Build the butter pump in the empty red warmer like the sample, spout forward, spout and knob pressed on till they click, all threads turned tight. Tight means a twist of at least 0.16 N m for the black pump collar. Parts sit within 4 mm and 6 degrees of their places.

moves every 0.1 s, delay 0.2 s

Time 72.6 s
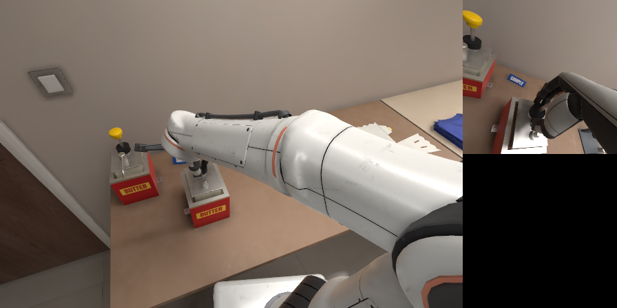C547 R474640367500600501509499600036t521538676i534595678m509595678r486557590l470556581e538533261 E496547

R500499501500551500500t502511497r500501496l500501497
R499499501499551499500r500501496l500501497
R499499500499552499500
R500499500499552500500t503511497r499501497l500501497
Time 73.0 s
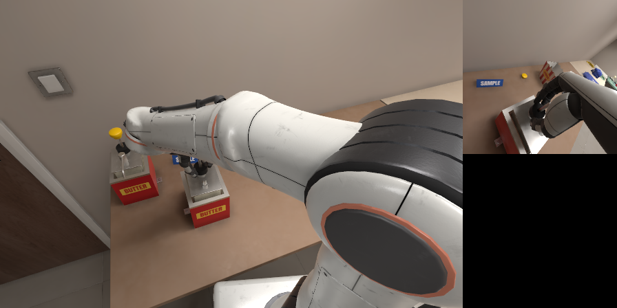C547 R474640367499600502569500572035t520538677i534595678m509595678r486557585l470557577e525534274 E496547

R500499500499552500500
R500499500499551500500r499502498l500501498
R500500500499546501500
R501499500499535501500t501509499i499494499m499496499
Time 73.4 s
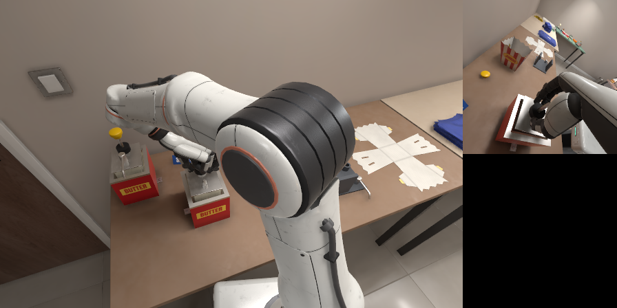C547 R474640367500600502599500512035t521538676i534595678m509595678r486558582l469558574e509541290 E496547

R501498500499521501500t500504500i500498500m500499500r500499500
R501499499499506501500t500500499i500501500m500501500l500500501
R501499498499488500500t501499500i500501500m500501500
R501499499500473500500t501498500i500502500m500502500
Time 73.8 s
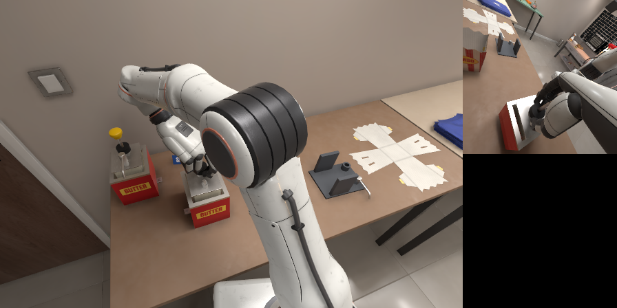C547 R474640367500600501587500451036t521538677i534595679m509595678r486559580l469559572e505547301 E496547

R501498499500461500500t500498500i500503500m500503500
R502498498500452500500t499497500i500504500m500504500
R502499498500448500500r500500502l501499501
R501499498501448500500r500500505l501497504
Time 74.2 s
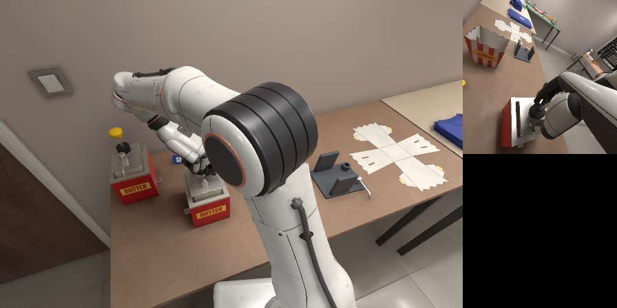C547 R474640367500600501597500475041t522535677i534597679m509597678r486558581l469559573e507544295 E496547

R501499499501448500500t500499500r500499505l500499503
R501498499501449500500i499500499r500499509l501498507
R501498498501449500500l501499506
R502499498501451501500t500501500i500496500m500498500r500500506l501499506
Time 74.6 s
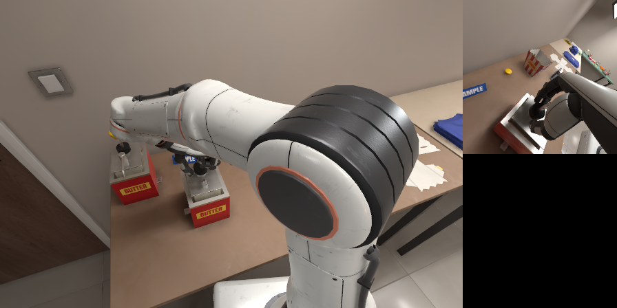C547 R474640367500600500580500559046t521533676i534601679m509601678r486558585l469557577e520536278 E496547

R502499498501457501500t500505500m500494500
R502499499501465501500i500495500
R501498500501478501500t500504500i500499499m500494499
Rt500504500m500500499
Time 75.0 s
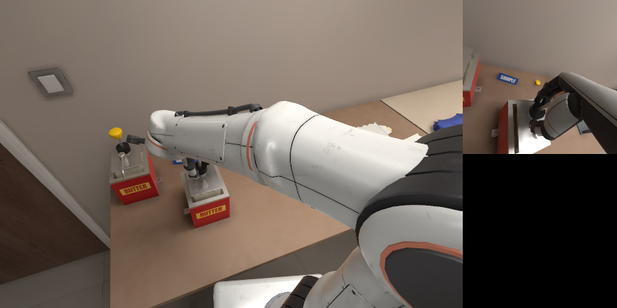C547 R474640367501600500520500598043t521534676i534598679m509598678r486557593l470556584e535533264 E496547

Rt500503499i500496499m500498499
Rt500506499i499494500m500496499r500500496l500500497
R501499500t501507498i499494499m500495499l501501496
R501499499500511501500t501508498r500500496
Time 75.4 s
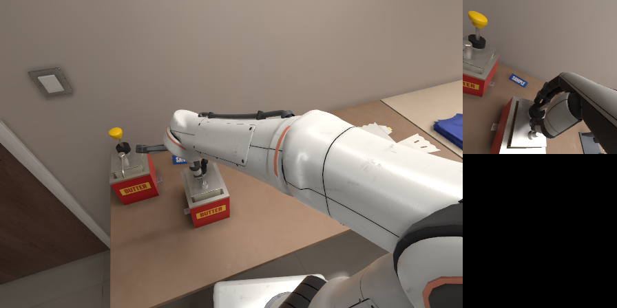C547 R474640367501600501501499600038t521537677i534597678m509596678r486557594l470556584e538533260 E496547

R501500499500525500500m500496499r500500496l501501496
R500499500500536500500t501510498i499494499m500495499r500500496
R500499501500545500500t501511498r500501496l500501497
R499499501500550500500t502512498i499493499m500494498r500501496l500501497
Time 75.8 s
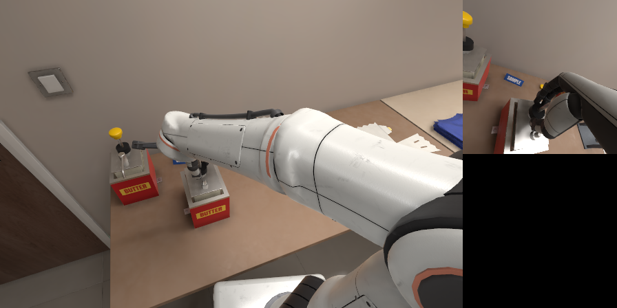C547 R474640367500600501519499598036t521538676i534595678m509594678r486557588l470557579e536533263 E496547

R499499500499552499500r500501496l500501497
R499499500499553499500r500501496l500501497
R500499500499553500500t502512497
R500500500499553500500r499502498l500501498
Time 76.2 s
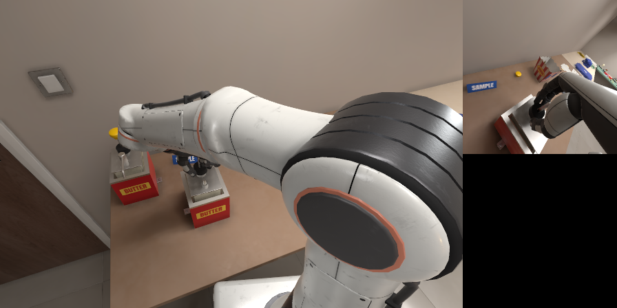C547 R474640367499600502579500561035t521538677i534595678m509594678r486558583l470558575e521535277 E496547

R501500500499553500500
R500499500499547500500
R501499500499538501500t502511497i499494498r500501499
R501499500499524501500t501505499i500497499m500498499
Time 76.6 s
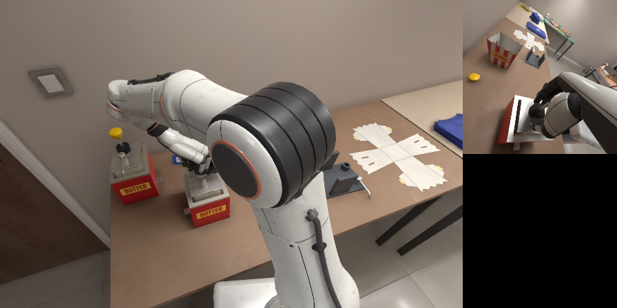C547 R474640367500600502599500485035t521538676i534595678m509594678r486560580l469559572e507543294 E496547

Rt500500501i500501500m500501500r500499500
R501499499499491501500t500499500i500501500m500501500
R501499499500476501500t500498500i500502500m500501500
R501499499500464500500t500498499i500502500m500502500
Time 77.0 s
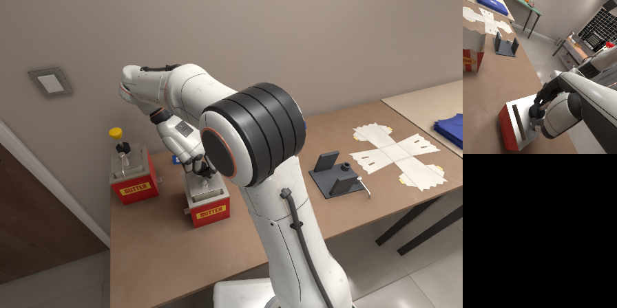C547 R474640367500600501586500450037t521537677i534596678m509595678r486560580l469559572e505548301 E496547

R501499499500454499500t500496500i500504500m500504500r500501500
R501499498501448500500m500505500r500499503l501498505
R502498498501447500500t500498500m500503500r500498509l500498505
R502498498501447500500r500498507l501497508
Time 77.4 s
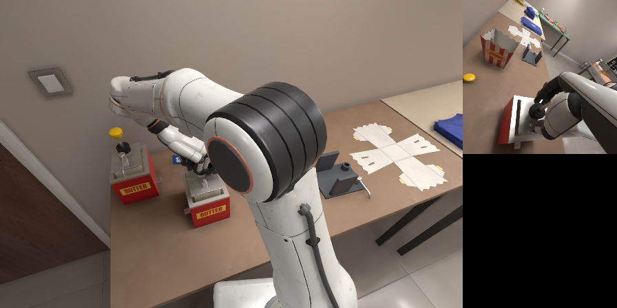C547 R474640367500600500600500499043t521534676i534599678m509598678r486559580l469559572e508542292 E496547

R501499499501449500500l500499505
R501499498501450500500r500500503l500501504
R502499498500450500500i500499500m500499500r500500506l501499504
R502498498500456501500t500504500i500494500m500494500
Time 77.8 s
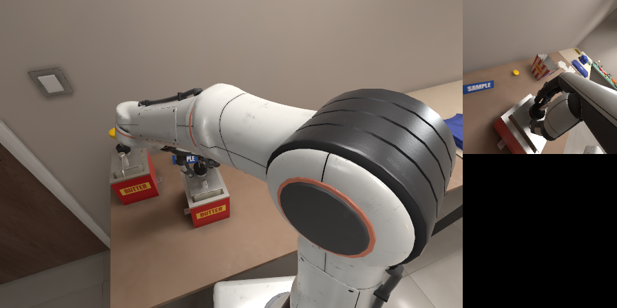C547 R474640367500600500577500564047t521532676i534601678m509601678r486557588l469556580e523534275 E496547

R502498499501464502500l501499502
R502498500501477501500t500504501i500494500m500494500
R501499500501491501500t500503500i499500499m500501499
Rt500500499i499497499m500499499
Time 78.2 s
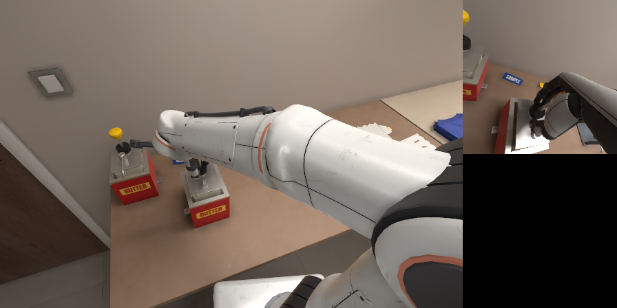C547 R474640367501600500509500600040t521535676i534597678m509596678r486557594l470555584e537533262 E496547

Rt501505499i499495499m500497499r500500498l500500499
R501499500500509501500t501509498i499493499m500494499r500500496l501500496
R501499499500521501500t501512498i499492499m500494499r500500496
R500499499500534500500r500500496l501501496
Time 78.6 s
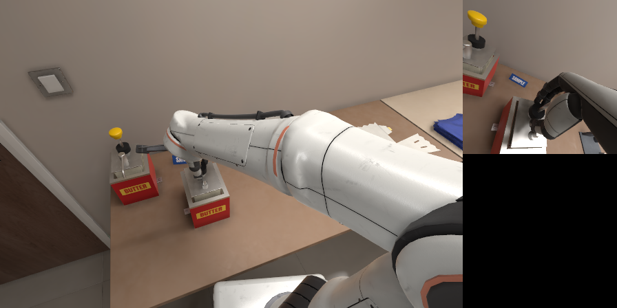C547 R474640367500600501501499600038t521536676i534596678m509595678r486557593l470555584e538533261 E496547

R500499500500543499500t502512497m499494498r500500496l501501496
R500499501500550499500r500500496
R499499501500551500500r500501496l500501497
R499499500499553500500r499501496l500501497
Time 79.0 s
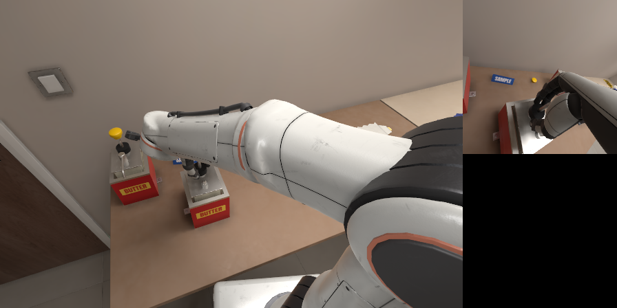C547 R474640367499600501539500592036t520537676i534595679m509593678r486557588l470556580e531533269 E496547

R500499500499552500500
R500499501499552500500r499501497l500501497
R500499500498553500500
R501499500498549500500
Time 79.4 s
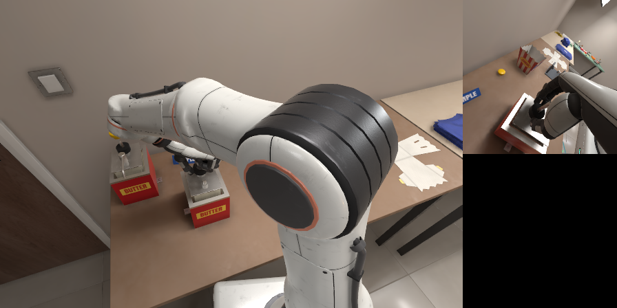C547 R474640367499600502596500529035t520537676i534595679m508593678r486557583l470558575e514538284 E496547

R501500500499540500500r500502498l500501499
R501499500499527501500t501506499i500496499m500497499r500501499
R501498500499512501500t500501500i500501500m500500501r500499501l500500501
R501498499500495501500t500499500m500501500r500499501
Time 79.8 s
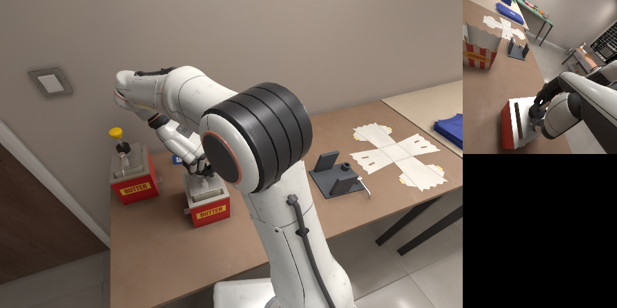C547 R474641367501600501591500459035t520537676i534595679m508593678r486559581l469559573e505546299 E496547

R501499499500479501500t501499500i500502500m500501500
R501499499500466500500t500498500i500502500m500502500
R501499499500455500500t500498500i500503500m500503500
R501498498501449500500t500496500i500503500m500504500
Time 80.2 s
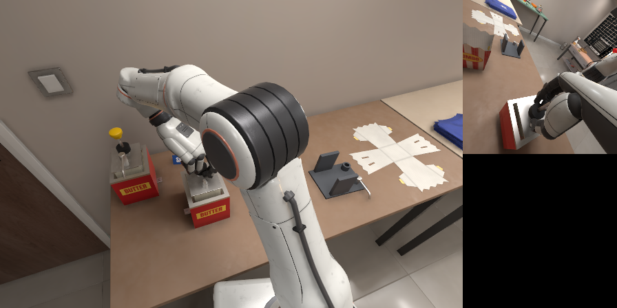C547 R474640367500600501593501463039t521535676i534597679m508595678r486558581l469559574e505546299 E496547

R502498498501448500500t500498500i500503500m500504499r500500501l501499501
R502499498501448500500r500498504l501498505
R502499499501448500500t501500500i500501499r500499508l500500505
R501499498501448500500i500500499l500499505
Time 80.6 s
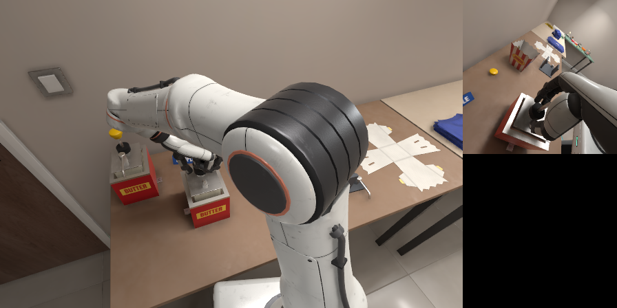C547 R474640367500600500594500535046t520532676i534600679m509599678r486558581l469558574e514538284 E496547

R501499498501449500500r500500503l500500504
R502499498501454500500t500505500i500495500m500496500r500500505l501498505
R502499499501461501500t500504500i500496500
R502498499501473501500t500504500i500496500m500496500
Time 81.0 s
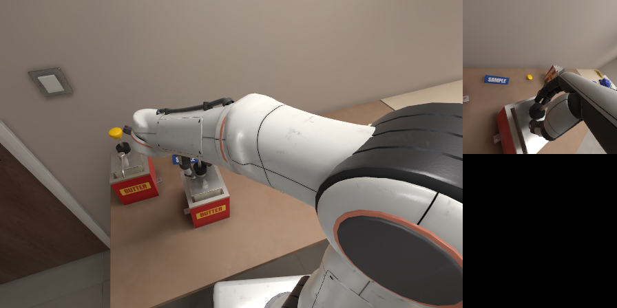C547 R474641367501600500542500591047t521532676i534601678m509601677r486557589l469557581e531533269 E496547

R501498500501488501500t500503500i500501500m500501500
R501499500t500503500
R501499500500500501500t500499500i500499500m501500500
Rt501503499i500496499m500497499r500501499l501500499
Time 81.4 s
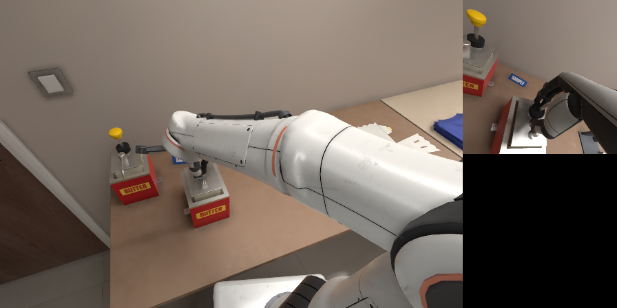C547 R474640367501600501501499600039t521537676i534598678m508597678r486557593l469556584e538533261 E496547

Rt501508498i499494499m500495499r500500496l501501496
R501500499500504500500t501514497i499492498m500493498r500500496
R501500499500510500500t502519496i499490498m500492498r500500496l501501496
R501499500500518500500m500492498r500500496l501501497
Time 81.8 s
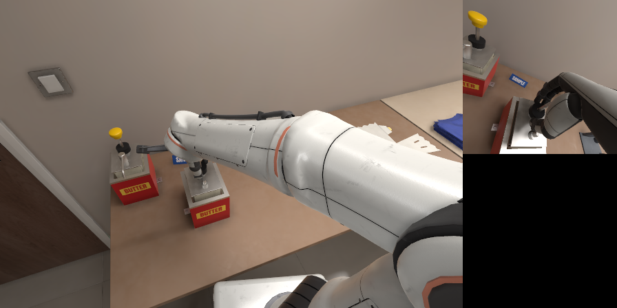C547 R474640367500600501501499600037t521538676i534597678m509596677r486557592l470556583e538533260 E496547

R500499500500525500500t502519495i498489498m499491497r500501496l500501497
R500500500500528500500r500501496l500501497
R500500500500529500500r500501496l500501497
R500500500500530500500r499501496l500501497
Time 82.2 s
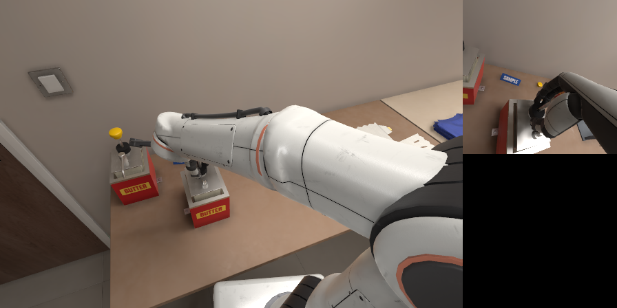C547 R474640367500600501526499596035t521539676i534596678m509595677r486557586l470557578e535533265 E496547

R500499500499529499500
R500499500499530499500r499502498l500501497
R500499500499530500500
R501499500499529500500
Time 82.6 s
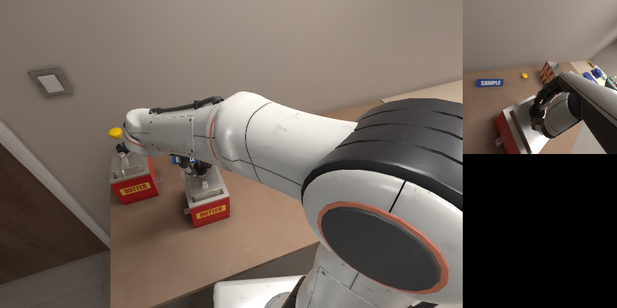C547 R474640367499600502561499579035t521539676i533596678m508595677r486558582l469559574e525534273 E496547

R501499500499529500500r500502499
R501499500500530500500
R500499500500530500500
R500499500499529500500
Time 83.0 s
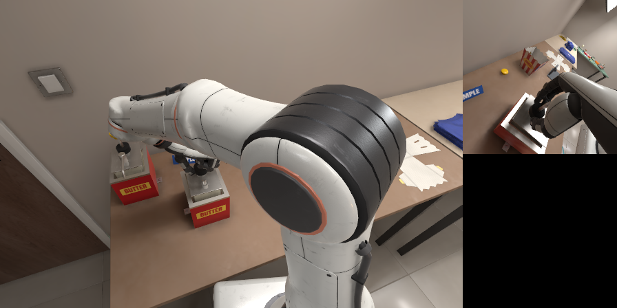C547 R474640367500600501592500539035t521539676i533596678m508595677r486560580l469559572e515537283 E496547

R501499500499529500500
R501499500499530501500
R501499500499530501500
R501499500500527501500
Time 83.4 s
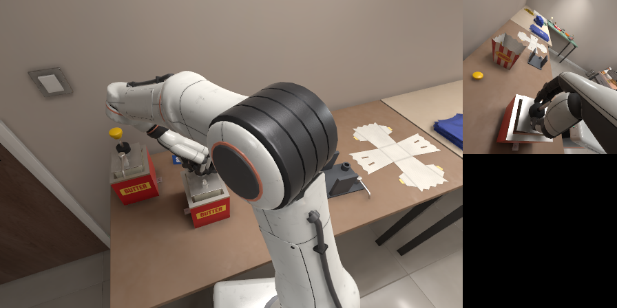C547 R474641367501600501600500495035t521539676i533596678m508595677r486561580l469559572e508542292 E496547

R501499500500522501500
R501499499499515500500t501510498i499494499m500495499
R501499499499507500500t500501500i500499500m500499500
R501499499500495501500t500499500i500501500m500501500
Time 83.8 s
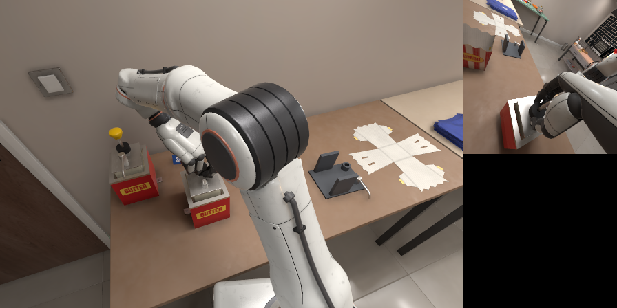C547 R474641367500600501589501455035t521539676i533596678m508595677r486561580l469559572e505547300 E496547

R501499499500480501500t500499500i500501500m500501500
R501499498500467500500t500498500i500502500m500502500
R501499499501456500500t500498500i500502500m500503500
R502499499501449500500t500497500i500503500m500503500
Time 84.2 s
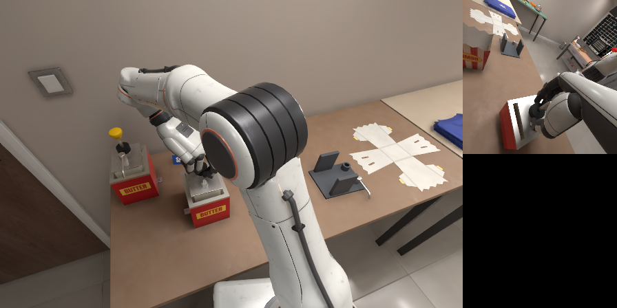C547 R474641367500600500592500462039t521537676i534598678m508596678r486561580l469559572e505546299 E496547

R502498498501448500500i500502500
R501498498500448500500t500498500r500500504l500499502
R501498498501449500500t500498500i500499500r501497508l500497508
R501499499501449500500r501498505l500498505
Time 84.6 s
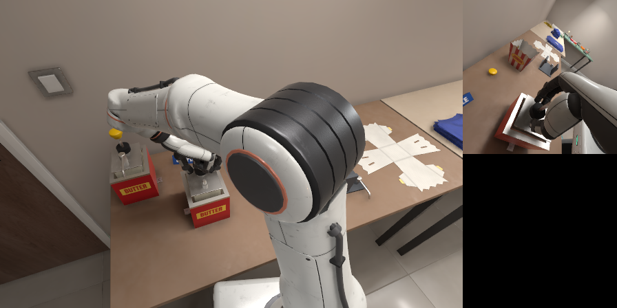C547 R474641367499600500594500533044t521535676i534601679m508600678r486561580l469559572e514538284 E496547

R502499498501450500500t501499500r500496506l501498508
R502499498501453501500t501504500i500494499m501496500r499498508l501499507
R502499499501460501500i500493499
R502498500501472501500t500504500i500494500m500496500l501500502
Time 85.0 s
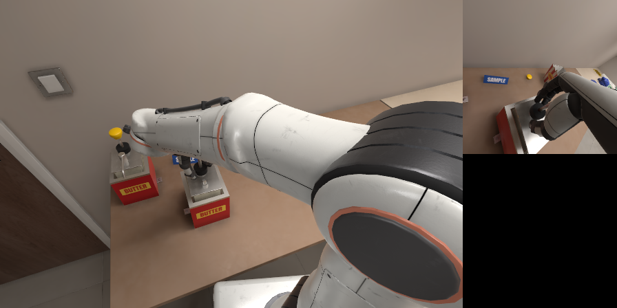C547 R474641367501600500543500590046t521533676i534600679m508600678r487558587l469556579e530533269 E496547

R501498499501486501500t500503500i500501500m500502500
Rt500505499i499498499m500498499r500500499l501500499
Rt501513497i499493498m500494498r500500496l500500496
R501499500500504501500t501519495i499488497m499489497r500500496l501500496
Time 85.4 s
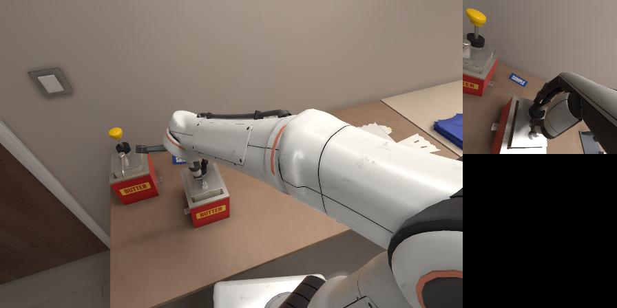C547 R474641367501600500502500600039t522536677i534596678m509596678r486557594l470556585e538533261 E496547

R501499500500510501500r500500496l501501496
R501499500500517500500t502519495i498489497m500490497r500500496l501501496
R500499500500524500500r500501496
R500499500500528500500r500501496l500501497
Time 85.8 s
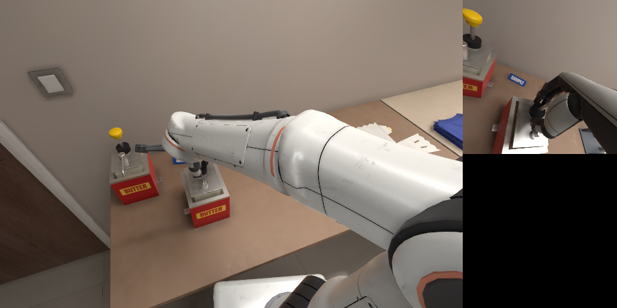C547 R474641367499600500508500600035t521539676i534595678m508595677r486557590l470556581e538533261 E496547

R500499500500529499500r500501496l500501497
R500498500500529499500
R500498500500529500500r500501496l500501497
R500499500500530500500
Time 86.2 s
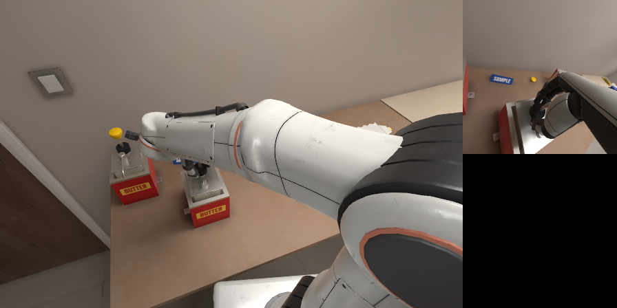C547 R474641367499600501541500591035t520539676i534595678m509595677r486557585l470558577e530533269 E496547

R500499500499530500500
R500499500499530500500t506519496r499502499l500501499
R500499500499530500500
R500498500499529500500
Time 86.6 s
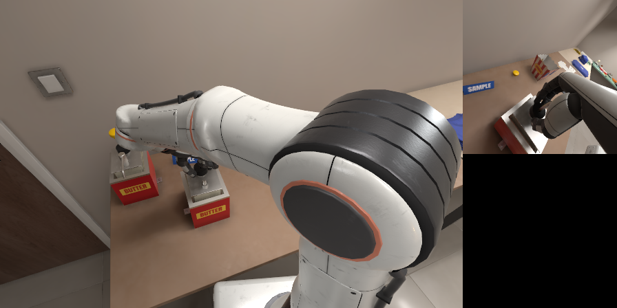C547 R474641367499600502577499564035t519539676i534595678m509596678r486558581l469559573e520535278 E496547

R500499499499530500500t509518495m499488496r500502499
R500499499499527500500
R501499499500495500500
Rt512518496i498491498
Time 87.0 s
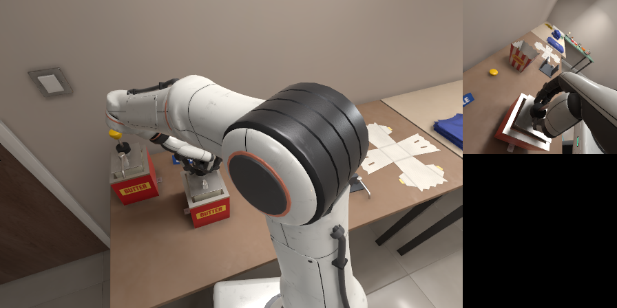C547 R474641367500600502598500519034t517540676i534594677m509597678r486560580l469560573e511540287 E496547

hold
hold
hold
hold
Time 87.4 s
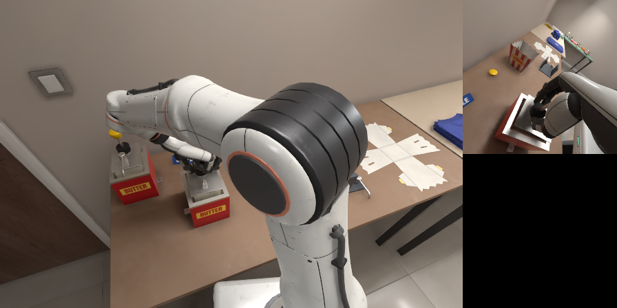C547 R474641367500600502597500525034t520540676i534594678m509596678r486561579l469560572e512539286 E496547

hold
Rt506514497i498492498m500491497
Rt502505499i499497499m500497499
Rt500499500i500501500m500501500
R501497499t500499500i500501500m500501500
R502491499t501498500i500502500m500501500
R504484497t501498500i500502500m500502500
